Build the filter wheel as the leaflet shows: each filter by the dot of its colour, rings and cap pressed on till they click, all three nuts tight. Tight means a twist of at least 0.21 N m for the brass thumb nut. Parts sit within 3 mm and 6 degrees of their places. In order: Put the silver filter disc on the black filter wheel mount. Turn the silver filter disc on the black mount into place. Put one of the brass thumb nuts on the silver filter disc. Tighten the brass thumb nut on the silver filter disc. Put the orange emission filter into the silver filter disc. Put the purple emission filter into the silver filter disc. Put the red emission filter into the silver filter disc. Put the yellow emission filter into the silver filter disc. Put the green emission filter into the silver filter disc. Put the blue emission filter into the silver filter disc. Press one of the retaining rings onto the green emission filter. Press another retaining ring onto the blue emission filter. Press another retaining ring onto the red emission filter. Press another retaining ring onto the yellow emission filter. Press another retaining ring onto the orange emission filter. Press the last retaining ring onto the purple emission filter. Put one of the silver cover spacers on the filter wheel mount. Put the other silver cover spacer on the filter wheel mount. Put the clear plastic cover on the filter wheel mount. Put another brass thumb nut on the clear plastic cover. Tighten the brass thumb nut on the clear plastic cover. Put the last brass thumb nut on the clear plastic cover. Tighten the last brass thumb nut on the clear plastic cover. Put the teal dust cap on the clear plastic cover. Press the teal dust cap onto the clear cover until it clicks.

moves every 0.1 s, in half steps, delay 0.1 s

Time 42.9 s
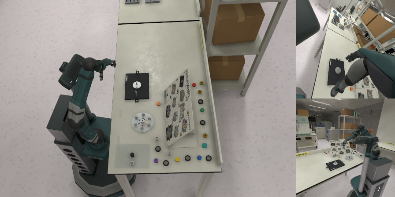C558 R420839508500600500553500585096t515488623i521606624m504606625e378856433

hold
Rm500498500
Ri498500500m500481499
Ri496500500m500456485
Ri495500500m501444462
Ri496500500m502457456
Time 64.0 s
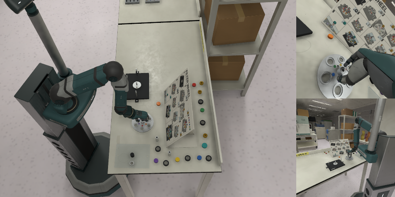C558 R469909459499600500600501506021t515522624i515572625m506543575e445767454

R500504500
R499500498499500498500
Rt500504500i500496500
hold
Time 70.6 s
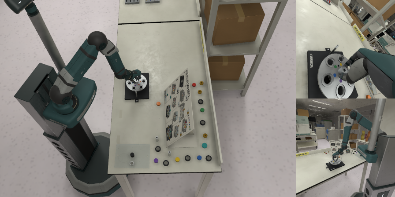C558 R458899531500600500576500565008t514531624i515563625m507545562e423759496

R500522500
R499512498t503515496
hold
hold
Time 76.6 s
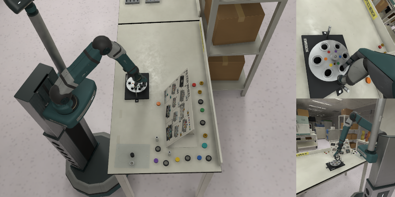C558 R462902518470593479576537553016t515523624i515564624m507543574e429762491

Ri499511502
Ri499513503
Ri499515503
Ri499516503
Ri499517503
Ri499519503
Ri499520503
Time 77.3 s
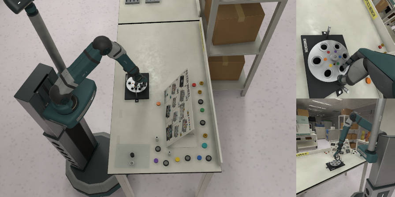C558 R462902519470593479576537553016t515523624i516564624m507543574e429762491

R497508499i498521502
R487506493i498522502
R481504490i498522502
R490504494i498521501
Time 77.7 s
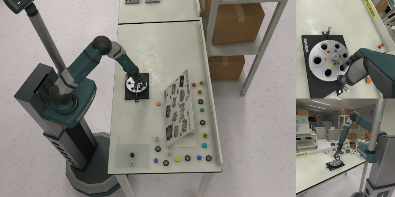C558 R462902518470593479576537553017t515523624i516568625m507543574e429762491

R503508501i499517501
R509512504
Ri500497500
R503506501i500498500
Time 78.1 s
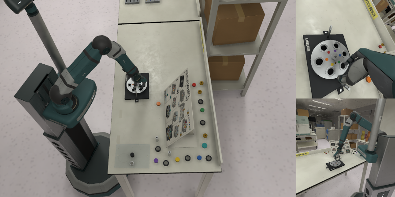C558 R461902518469593479576537553024t515523624i514579627m507543574e429762491

Ri500496499
R504506503i500496499
R505504504i500497499
R504502503i500498500
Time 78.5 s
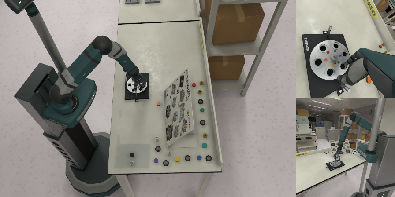C558 R462903518469593479576537553021t515523624i515574626m507543574e429762491

Ri500498500
Ri501499500
Ri501499500
hold
Ri500499500
hold
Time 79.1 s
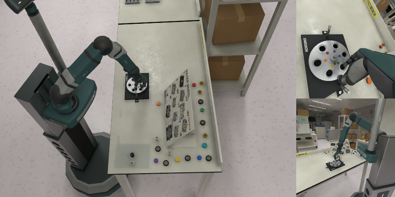C558 R462903519469593478576538553019t515523624i516570625m507543574e429763491

hold
R489498492
R476498486
R480500488
R490502494
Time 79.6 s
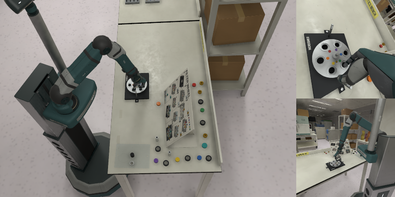C558 R459903517469593479576538553019t515523624i516570625m507543574e429762491

R495502496
R495500496
R496500497
hold
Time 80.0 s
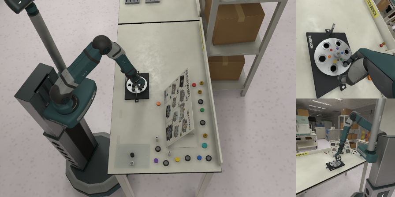C558 R458903516469593479576538553019t515523624i516570625m507543574e428761491

hold
R499500498
Ri499500500
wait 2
R497502499
R496500497
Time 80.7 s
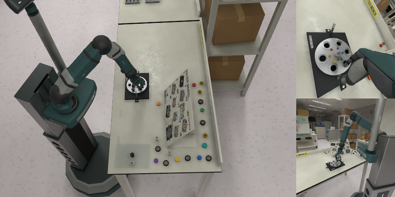C558 R458903516469593479576538553019t515523624i515570625m507543574e428761491

R496500497
hold
hold
hold
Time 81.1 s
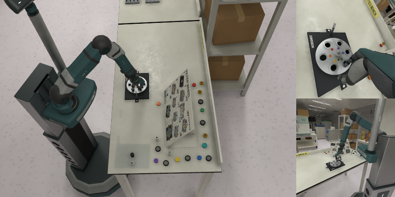C558 R458903516469593479576538553019t515523624i515570625m507543574e428761491

hold
R502482483503504494500i501500500
R505464468508508486500t500498500i501502500
R507470455513510482500
R510488447515512478500t500498500i500502500
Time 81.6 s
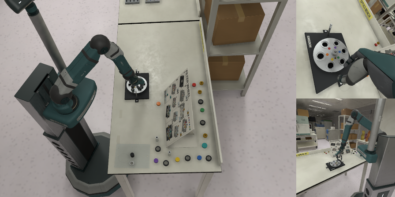C558 R458899512474595484580530552020t515522624i516571625m507543574e427757488

R512498446514514476500
R512500446513514474500t500498500i499502500
R510500442513514474500
R509500445512514475500
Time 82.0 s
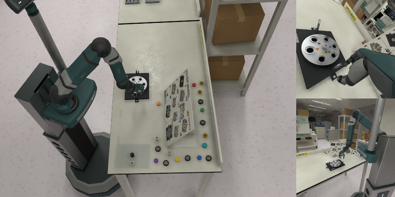C558 R461898500493600497589508544023t515520624i515574625m507543574e431756480

R506500465508508485500
hold
hold
R502500499
